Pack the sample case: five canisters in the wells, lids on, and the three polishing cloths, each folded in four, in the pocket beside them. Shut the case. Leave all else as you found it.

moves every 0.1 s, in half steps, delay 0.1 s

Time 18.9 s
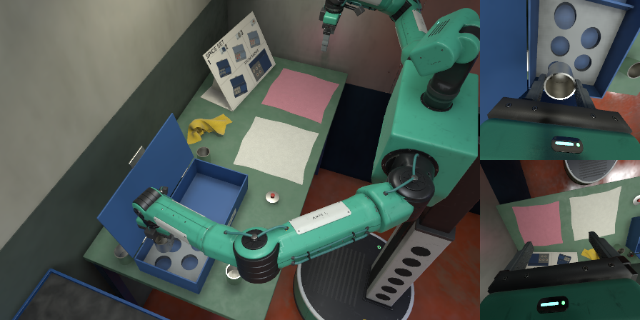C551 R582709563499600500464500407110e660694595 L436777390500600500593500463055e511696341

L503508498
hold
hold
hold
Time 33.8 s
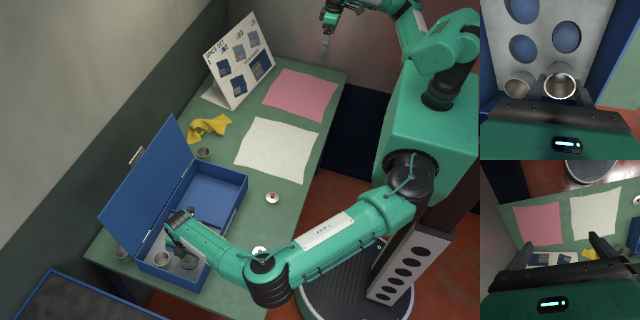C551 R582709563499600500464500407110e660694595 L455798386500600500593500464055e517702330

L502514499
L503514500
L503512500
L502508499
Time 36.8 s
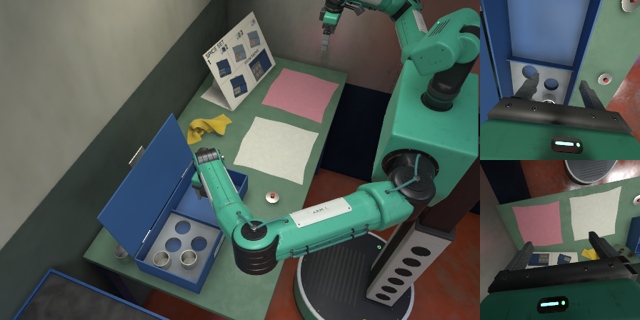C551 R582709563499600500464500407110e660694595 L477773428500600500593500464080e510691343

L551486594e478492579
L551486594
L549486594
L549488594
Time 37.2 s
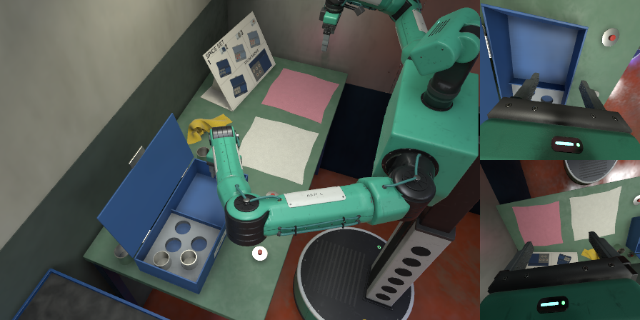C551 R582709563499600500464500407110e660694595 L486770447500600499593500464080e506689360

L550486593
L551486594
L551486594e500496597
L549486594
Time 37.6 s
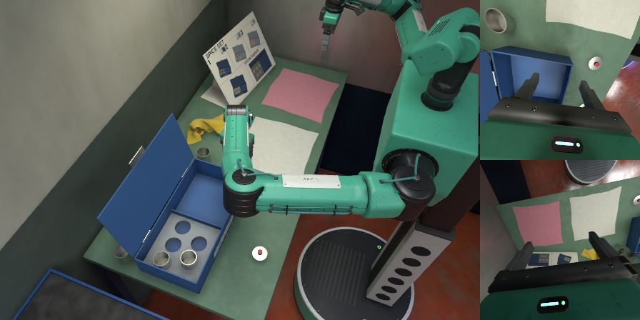C551 R582709563499600500464500407110e660694595 L497768468500600499593500464080e504690379

L549486594
L549486591
L549486591501500502500
L546488584
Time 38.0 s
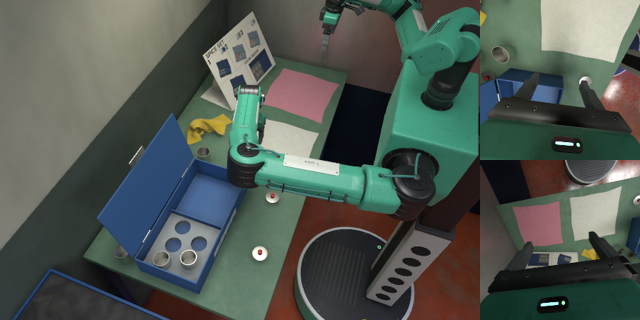C551 R582709563499600500464500407110e660694595 L509765492500600499593500464080e506689399

L540490570
L527492547
L517494528
L507496509
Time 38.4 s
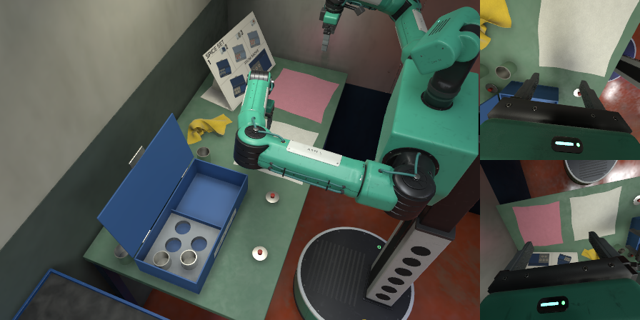C551 R582709563499600500464500407110e660694596 L516763506500600499593500464080e510690414

L503498500
hold
hold
hold
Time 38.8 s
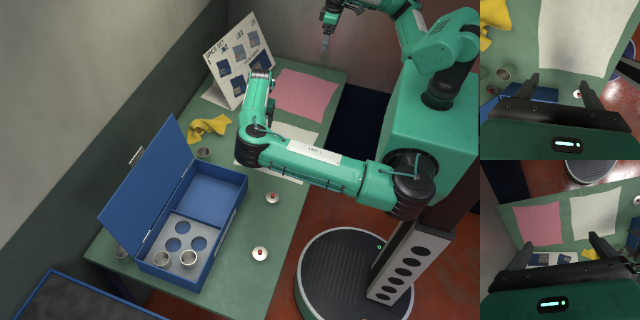C551 R582709563499600500464500407110e660694596 L516763507500600500593500464080e511690416

hold
hold
L501498494
hold
hold
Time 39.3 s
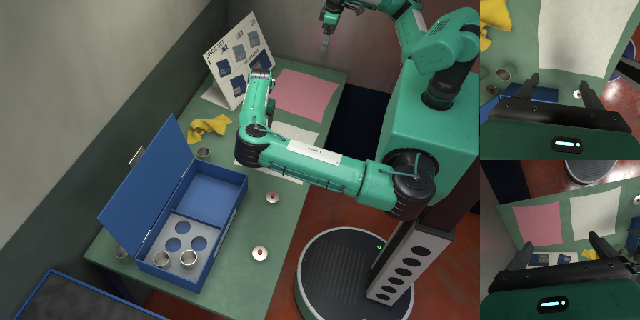C551 R582709563499600500464500407110e660694595 L516763507500600500593500464080e510690416

hold
B503501500
B511506499
B522512499
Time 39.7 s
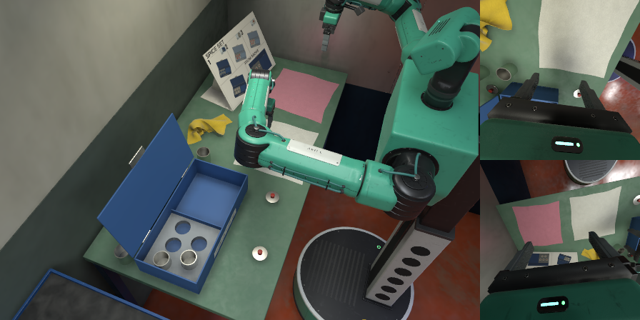C551 R582709563499600500464500407110e660694596 L516763507500600500593500464080e510690416

B533518499
B541522498
B546525498
B549526498
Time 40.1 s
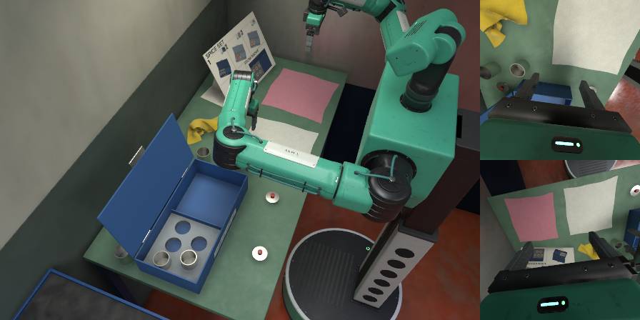C551 R564709561500600500464500407110e644694594 L498763505500600500593500463080e495690414

B549526498
B543523498
B536519499
B528515499
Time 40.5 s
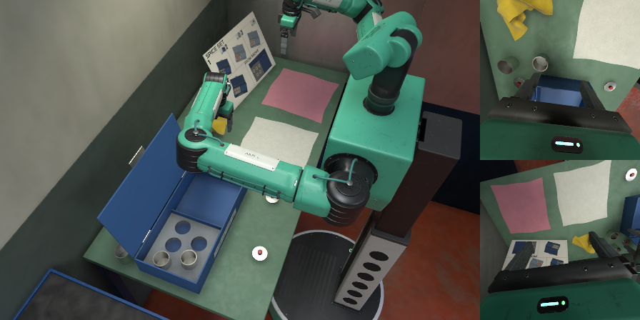C551 R542709559500600500463500407110e624694591 L476763503500600500593500463080e472690412

B517509500
hold
hold
hold
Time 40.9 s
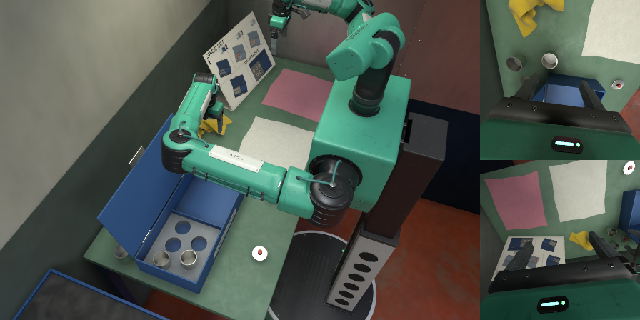C551 R535709558500600500463500407110e615694590 L469763502500600500593500463080e463689412

hold
hold
hold
hold
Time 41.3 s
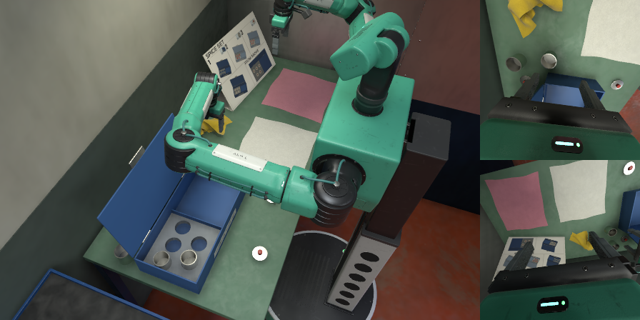C551 R536709558499600500463500407110e615694590 L470763503500600500593500463080e463690412

hold
hold
hold
R500502497 L500502497
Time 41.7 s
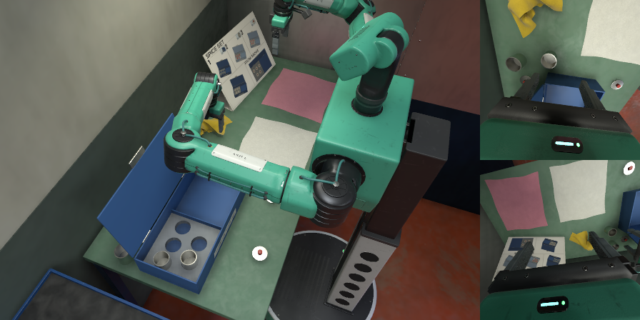C551 R537709558499600500463500407110e615694590 L470763503500600500593500463080e463690412

R499514496e496516501 L499514496e501518504
R502528496e496534501 L500530497e501536504
R502538496e496544501 L500540497e501544504
R502538499e496542501 L502536499e501542504
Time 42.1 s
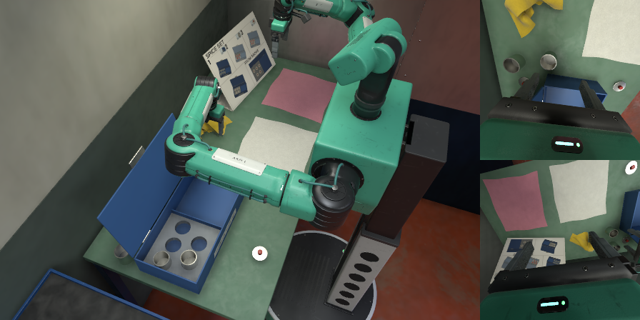C551 R536714558499600500463500407110e615698590 L470768503500600500593500463080e463693412

R500528497e496534501 L503526497e501532502
R502510496 L502512496e501516502
Le501508504
hold
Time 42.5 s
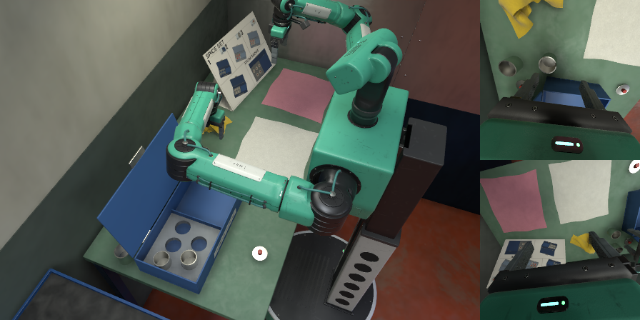C551 R536719558499600500463500407110e614705590 L470773503500600500593500463080e463700412

hold
L503500497
L502498499
L497506497
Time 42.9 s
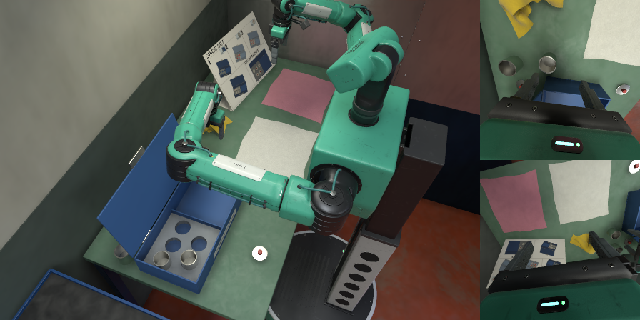C551 R536719558499600500463500407110e615704590 L470773503500600500593500463080e463700412

L493516498
L486530498
L477542500
L472556500
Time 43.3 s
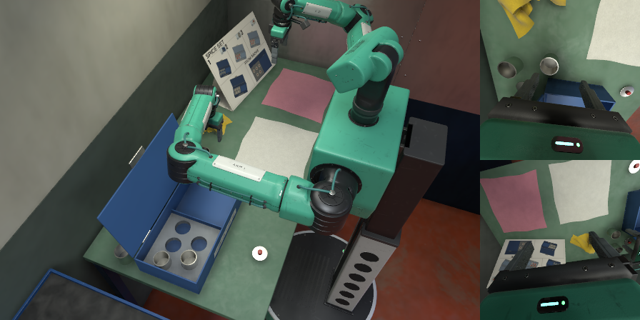C551 R536719558499600500463500407110e615704590 L467778503500600500593500463080e463702412

L472562500
L477562500502498499500
L483560498
L490554498501500502500
